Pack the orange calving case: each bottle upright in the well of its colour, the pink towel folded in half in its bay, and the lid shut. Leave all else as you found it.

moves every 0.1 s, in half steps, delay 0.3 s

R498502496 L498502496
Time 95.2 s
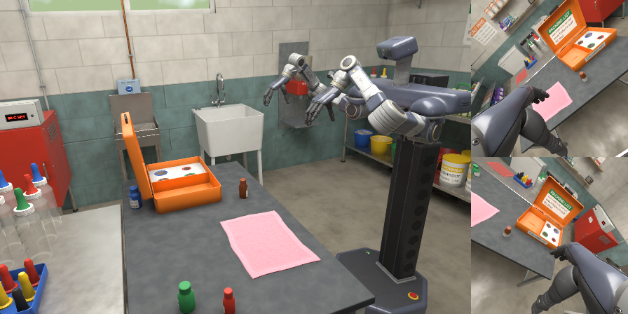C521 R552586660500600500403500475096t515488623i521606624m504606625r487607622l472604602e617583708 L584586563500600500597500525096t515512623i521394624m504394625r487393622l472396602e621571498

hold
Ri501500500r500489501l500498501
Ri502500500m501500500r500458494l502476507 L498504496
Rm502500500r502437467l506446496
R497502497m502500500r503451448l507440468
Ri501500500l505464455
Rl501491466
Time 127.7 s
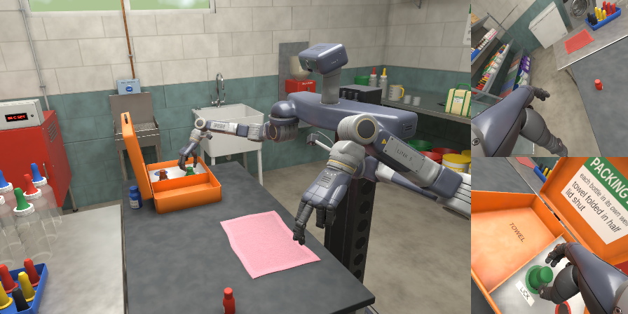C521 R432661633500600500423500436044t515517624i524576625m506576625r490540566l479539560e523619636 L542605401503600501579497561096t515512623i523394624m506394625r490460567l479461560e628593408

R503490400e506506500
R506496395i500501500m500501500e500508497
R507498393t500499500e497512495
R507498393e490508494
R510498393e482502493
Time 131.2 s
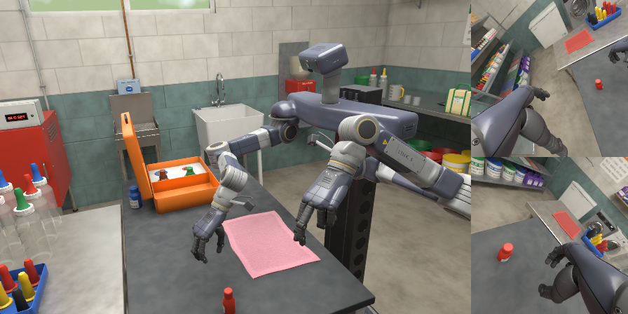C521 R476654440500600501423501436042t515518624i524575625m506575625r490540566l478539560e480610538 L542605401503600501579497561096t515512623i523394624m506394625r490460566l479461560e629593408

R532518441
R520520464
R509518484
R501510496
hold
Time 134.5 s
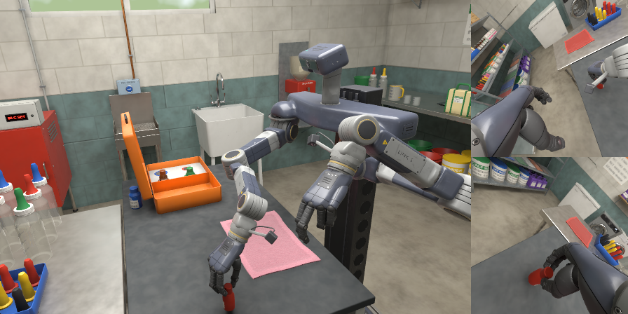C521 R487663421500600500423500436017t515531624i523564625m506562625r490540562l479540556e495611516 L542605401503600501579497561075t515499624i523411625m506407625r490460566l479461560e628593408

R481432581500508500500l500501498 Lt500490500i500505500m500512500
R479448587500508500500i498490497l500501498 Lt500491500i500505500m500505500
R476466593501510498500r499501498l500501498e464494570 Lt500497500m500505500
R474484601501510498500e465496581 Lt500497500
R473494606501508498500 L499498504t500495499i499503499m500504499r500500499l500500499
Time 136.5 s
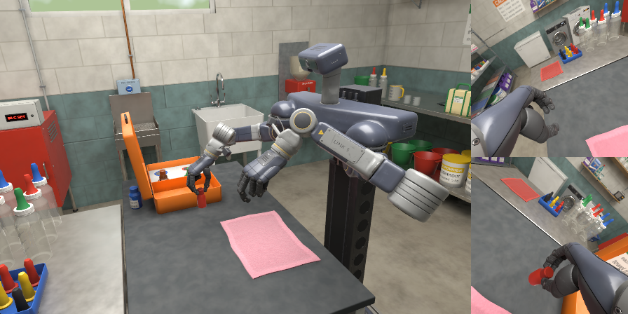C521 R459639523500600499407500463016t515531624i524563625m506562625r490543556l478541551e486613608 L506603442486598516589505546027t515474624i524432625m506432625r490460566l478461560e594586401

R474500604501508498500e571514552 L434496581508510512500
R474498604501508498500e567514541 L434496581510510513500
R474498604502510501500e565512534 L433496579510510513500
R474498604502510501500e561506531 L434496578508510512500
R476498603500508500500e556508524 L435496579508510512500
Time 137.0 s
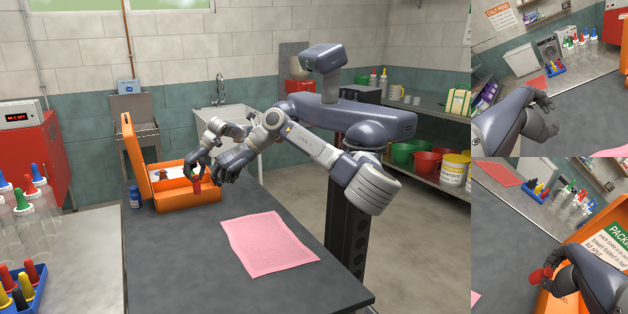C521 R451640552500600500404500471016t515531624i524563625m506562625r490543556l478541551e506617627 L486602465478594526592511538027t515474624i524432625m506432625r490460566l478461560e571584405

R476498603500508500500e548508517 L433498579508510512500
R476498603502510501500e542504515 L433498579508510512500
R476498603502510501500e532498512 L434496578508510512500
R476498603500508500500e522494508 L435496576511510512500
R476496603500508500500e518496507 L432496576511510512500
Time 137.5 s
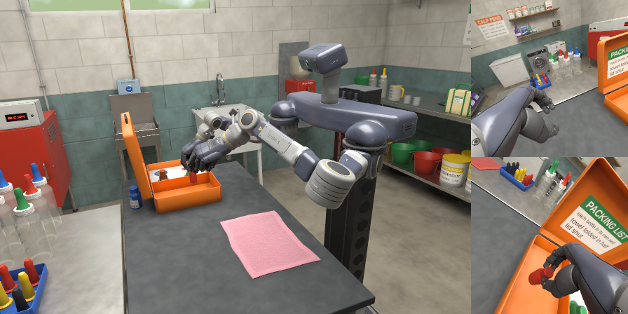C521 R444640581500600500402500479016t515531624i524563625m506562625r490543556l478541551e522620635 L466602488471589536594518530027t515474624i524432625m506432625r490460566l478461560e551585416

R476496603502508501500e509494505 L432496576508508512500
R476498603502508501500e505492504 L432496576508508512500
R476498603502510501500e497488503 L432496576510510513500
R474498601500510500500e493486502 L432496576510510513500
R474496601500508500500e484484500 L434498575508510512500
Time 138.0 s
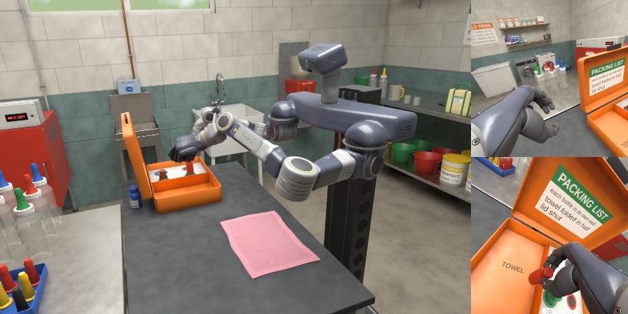C521 R436640610500600500401500487016t515531624i524563625m506562625r490543556l478541551e529619638 L446601510467582546594526523027t515474624i524432625m506432625r490460566l478461560e535588432

R477496601502508501500e477482499 L436498572508508512500
R477500601502508501500e473480498 L441496566509508511500
R478506591502508501500e470482495 L457496547506506508500
R482516577502508501500e470490493 L474498528503502505500
R489530553e477504491 L488498511502500504500
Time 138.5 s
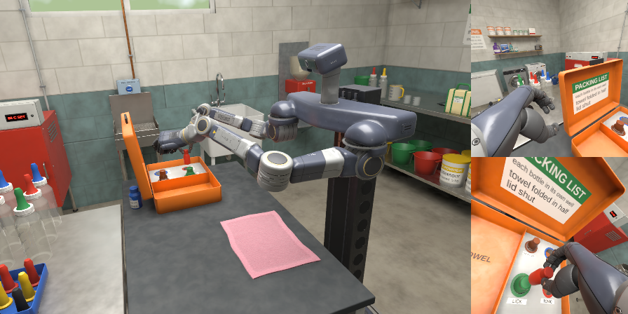C521 R428640639500600500400500495016t515531624i524563625m506562625r490543556l478541551e527615638 L427600533463575555593534516027t515474624i524432625m506432625r490460566l478461560e524592453

R496542533e484512491
R499540517e490512494
R501528508
R502512501
hold
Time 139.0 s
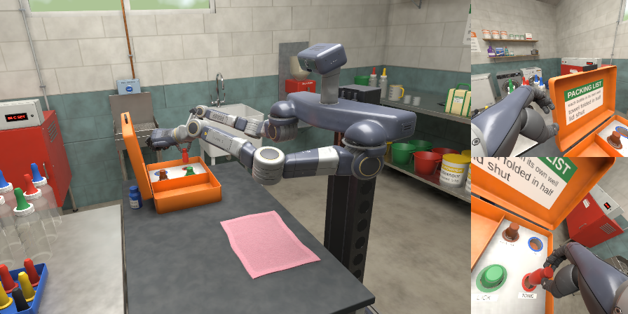C521 R423647657500600500400500500016t515531624i524563625m506562625r490543556l478541551e521614636 L420600541462572559592537514027t515474624i524432625m506432625r490460566l478461560e521593464

hold
hold
hold
hold
R505496497 L506494500
L508492499
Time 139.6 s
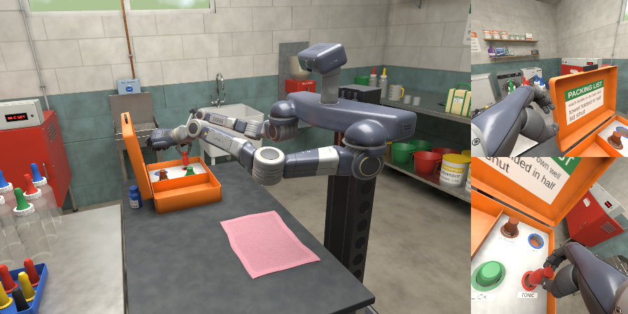C521 R423651659500600500400500500016t515531624i524563625m506562625r490543556l478541551e520615636 L420600541462571559592537514027t515474624i524432625m506432625r490460566l478461560e521593463

hold
R503498497
R503498497t503518494i498489496m500492497 L504498501
hold
hold
R504506501
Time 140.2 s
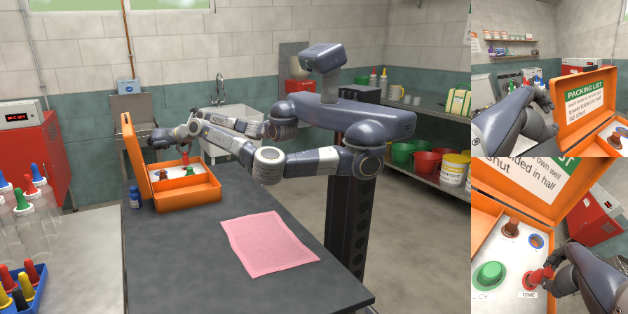C521 R423651658500600500400500500016t515531624i524563625m506562625r490543556l478541551e521616636 L420599541462571559592537514027t515474624i524432625m506432625r490460566l478461560e522592463

R504516501
R502526501
R503534500
R503540500
R503540500500500500500t501514496i499492498m500494498
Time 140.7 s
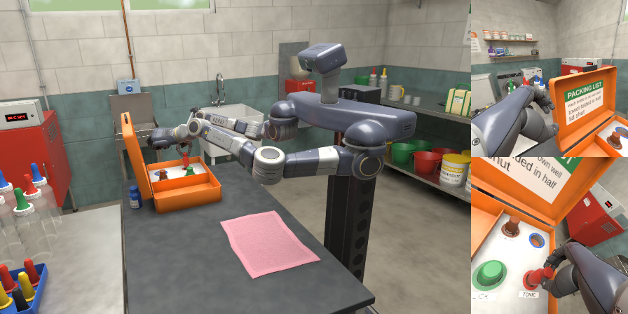C521 R423653658500600500400500500016t515531624i523563625m506561625r490543556l478541551e521617636 L420599541462571559592537514027t515474624i524432625m506432625r490460566l478461560e522592463

R503536497t500505499i500497499m500498499
R503530497t500499500i500501500m500501500
R504516498t500498500i500502500m500502500
R503502500t500497500i500503500m500503500 L504498498
Rt500496500i500504500m500504500
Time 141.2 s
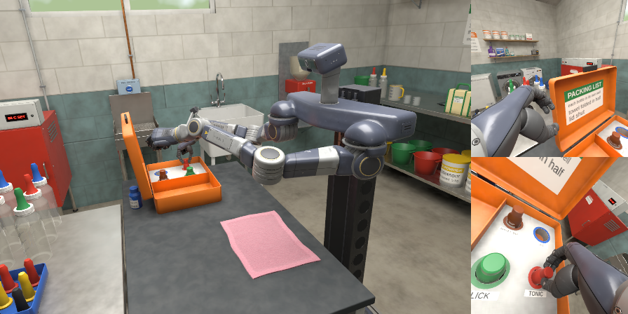C521 R423664659500600500400500500017t515530624i524564625m506562625r490543556l478541551e521622634 L420599541462571559592537514027t515474624i524432625m506432625r490460566l478461560e522592463

Rt500492500i500508500m500509500r500498504l500500503
Ri500506500l500499503
Rt500496500r500498507l501498506
Rr500500504
R504496498r500500502l500500503 L504496498
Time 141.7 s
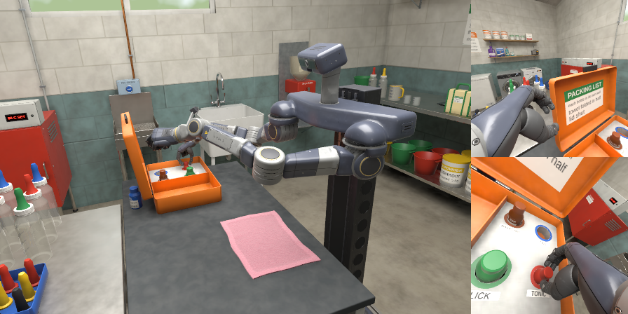C521 R423666659500600500400500500029t515524625i524570625m506568625r490542557l478541552e521623633 L420599541462571559592537514027t515474624i524432625m506432625r490460566l478461560e522592463

R504486498r500500502l500500502e499484502 L504486498e499490504
R503472500e499468502 L504472498e499476504
R503456500r500500502e494458500 L506458500e499462504
R504448498r500500502l501500501e496454499 L506448500e499456507
R503446497e496452499 L504446498e499454507
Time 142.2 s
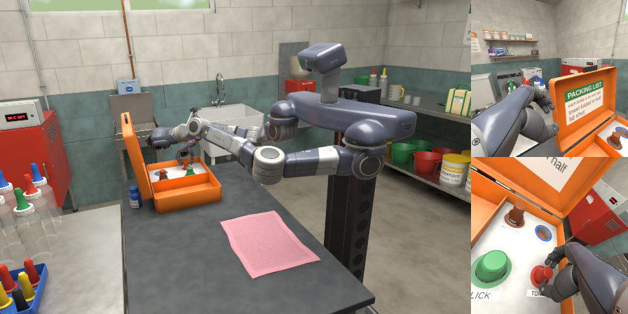C521 R423665659500600500400500500038t515520625i524573625m506573625r490541563l478540558e521622633 L420598541462571559592537514027t515474624i524432625m506432625r490460566l478461560e522591463

R503450497e496454499 L504452498e500454506
R501454498e496456499 L503456500e499456504
R503458500e496458499 L503458500e499460504
R503458500e496460499 L504458498e499462504
R504462498e496464499 L504462498e499466504
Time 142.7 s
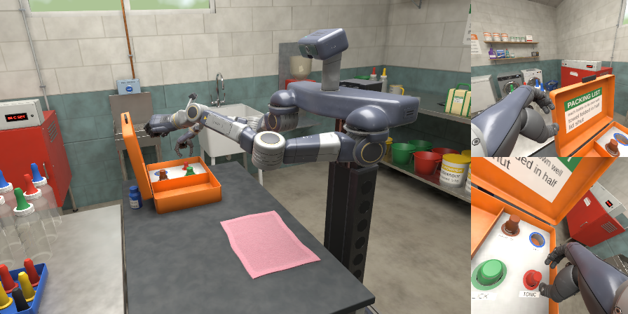C521 R423652659500600500400500500038t515520625i524573625m506573625r490541566l479539560e521610634 L420585541462571559592537514027t515474624i524432625m506432625r490460566l478461560e522579463

R504464498e494464498 L504464498e499466504
R504466498e495462496 L504466498e500464503
R503476497e495468496 L504476498e499470502
hold
hold
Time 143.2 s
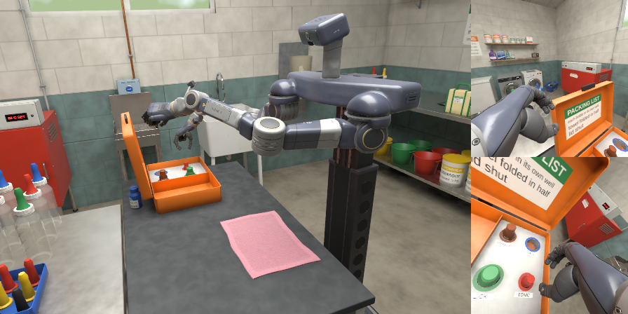C521 R423642659500600500400500500038t515520625i524573625m506573625r490541566l479539560e521599634 L420574541462571559592537514027t515474624i524432625m506432625r490460566l478461560e522569464

hold
R503494500
hold
hold
B500495501
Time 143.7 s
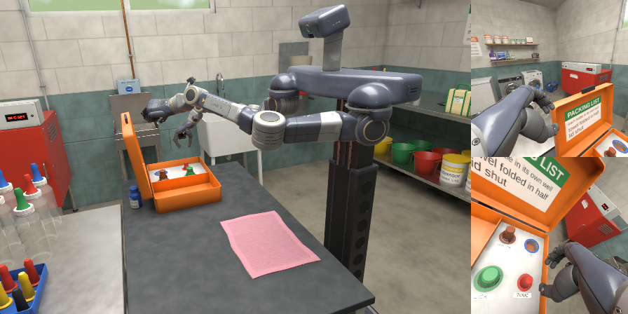C521 R423639658500600500400500500038t515520625i524573625m506573625r490541566l479539560e521595633 L420572541462571559592537514027t515474624i524432625m506432625r490460566l478461560e522565463

B499489503
B498481506
B498474507
B498468509
B497463510
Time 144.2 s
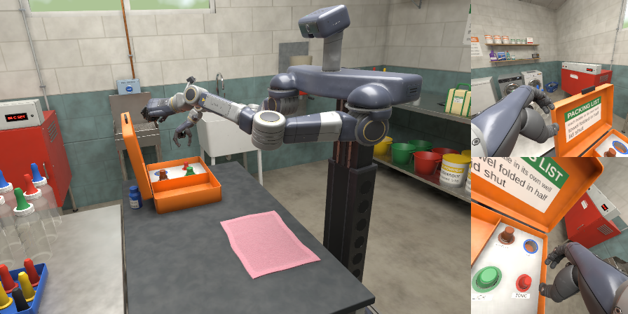C521 R422638659500600500400500500038t515520625i524573625m506573625r490541566l479539560e520595635 L420571541461571559592538515027t515474624i524432625m506432625r490460566l478461560e521565465

B496458512
B496453513
B496450515
B496447515
B496445515
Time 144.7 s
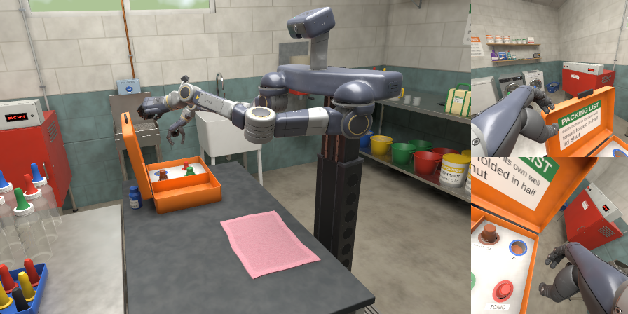C521 R409639671500600500400500496038t515520625i524573625m506573625r490541566l479539560e509595650 L411572553460571557591537518027t515474624i524432625m506432625r490460566l478461560e516565480

B496444515
R498500499 B496444515
B497445515
B497447515
B497450515
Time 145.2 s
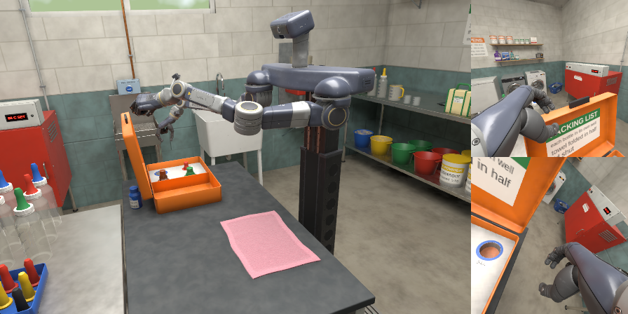C521 R390639687500600500400500490038t515520625i524573625m506573625r490541566l479539560e490595672 L399571570456571555590538523027t515474624i524432625m506432625r490460566l478461560e507565502

B496453513
B496457512
B497462510
B498468509
B498474507
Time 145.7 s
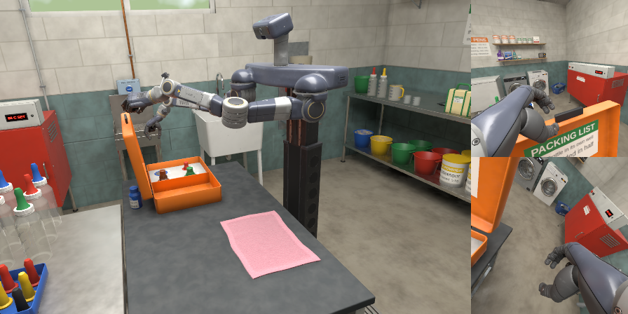C521 R369639702500600500401500485038t515520625i524573625m506573625r490541566l479539560e470595692 L385572585453571552588537528027t515474624i524432625m506432625r490460566l478461560e497565524

B498481506
B499488504
B500494502
hold
hold
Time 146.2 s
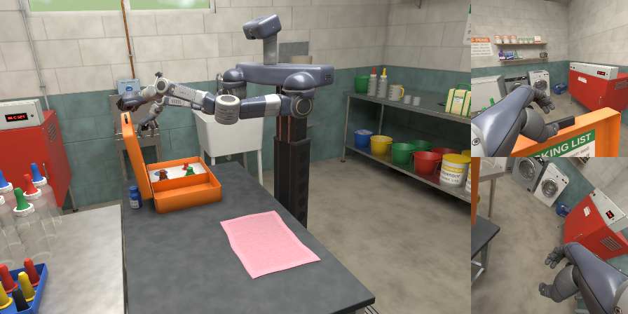C521 R357639710500600500402500481038t515520625i524573625m506573625r490541566l479539560e459595704 L376572594452572550588537531027t515474624i524432625m506432625r490460566l478461560e491565536

hold
hold
hold
hold
hold
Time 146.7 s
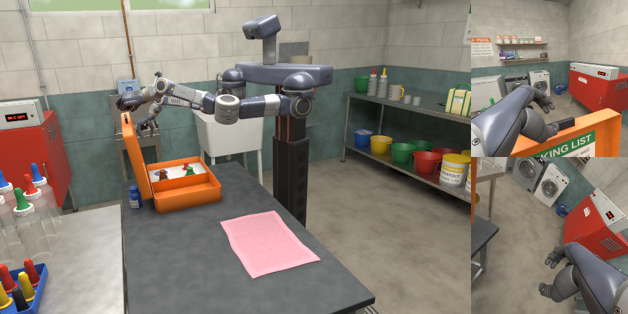C521 R356639710500600500402500481038t515520625i524573625m506573625r490541566l479539560e458595705 L376571594451571550587537531027t515474624i524432625m506432625r490460566l478461560e490565537

hold
Rt500494500i500507500m500507500 L500504494
Rt500491500i500509500m500509500 L494514492
L488526490t500495499i500502500m500503499r500500499l501500499
L488534487502500501500t500497500i500503500m500504500r500501500l501500500
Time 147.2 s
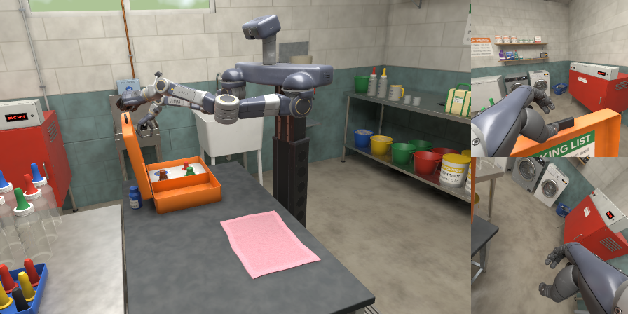C521 R356639711500600500402500481038t515520625i524573625m506573625r490541566l479539560e457595705 L376571594451571550587537531027t515474624i524432625m506432625r490460566l478461560e490565537

L495534490t500496500i500504500m500505500
L503530497t500501500i500501500m501500500
L512520502t500495499i500502499m500502499r500499499l500500499
L522510505499500502500t500499500i500502500m500501500r500499500l500500499
L536500510498498506500t500497500m500502500
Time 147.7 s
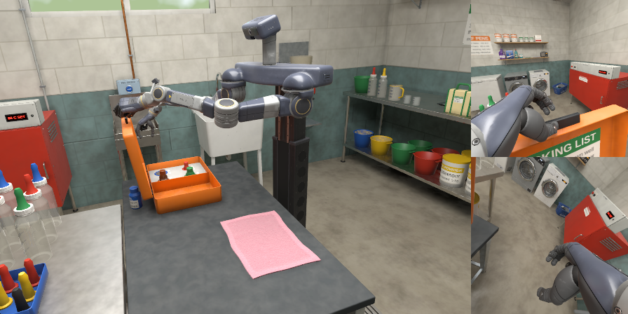C521 R356639711500600500402500481055t515512625i524582625m506582625r490541566l479539560e457595705 L372579592451571551587537531020t515470624i524435625m506436625r490460566l479461560e490569538

L550498516496498507500t501493498i499504499m500504499r500500498l500500498e516504466
L569498524494500508500t501489496i499507498m500507497r500500497l500500497e517510465
L583502529491500511500t501492497i499506498m499506497l501500497e517518465
L593508532491498513500t500495499i499506499r500500497l501499498
L599514535491498513500m500504499r500500497l501499498
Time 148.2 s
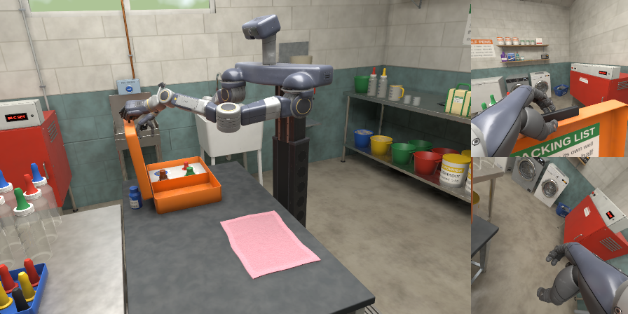C521 R356639711500600500402500481055t515512625i524582625m506582625r490541566l479539560e458595705 L379581594448570549585541532015t516466623i524436625m506437625r490460565l479461559e492572532

L599522535491498513500l500500498e517542483
L599530535490498512500t500497499r500500497l500500498e516540487
L598536533490498512500t499500500i500504499m500502500l500500498e514544496
R503500497 L593542532491496513500t499502500i500502499m500501500r499499497l500499498e512550505
R501498483500498500500 L592548531491496513500t499503501i500501500m499500500r499499499l500499499e511552512
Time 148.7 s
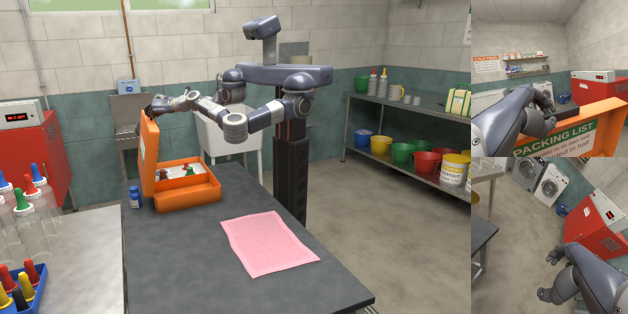C521 R356639711500600500402500481055t515512625i524582625m506582625r490541566l479539560e457595705 L403583603438566543579555529007t516461622i524438625m506440624r491460561l479460554e498581524

R500498463500496500500 L591554532491498513500t499504501i500499500m500499500l500500501e511552515
R499496433500494500500 L586560531491498513500r500499502l500500502e510552519
R497498411500490500500 L583564529490496515500i499500500m500499500r500500503l500501503e511552525
R497498398500488500500 L577568526490496515500t500503501i500500501m500498501r500501505l500501504e512550526
R497496392500488500500 L575574527490498515500r500501503e514548527
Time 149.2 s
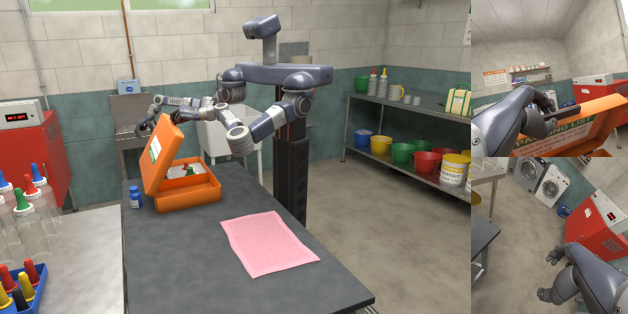C521 R356639707500600500402500480055t515512625i524582625m506582625r490541566l479539560e457595704 L428594612429560536570567526010t516464623i524439625m506440625r490459558l479459552e502594525

R497498390500488500500 L569580524490498518500t500502501r500500502e514548530
R497498390499488502500 L563582522490496518500r500500502l500500502e513544534
R497498390499488502500 L554582520490496518500r500500502e513540537
R498496391500488500500 L548582517491498516500r500500502e514538536
R507498390500488500500 L540578515493498515500l501500501e514536533
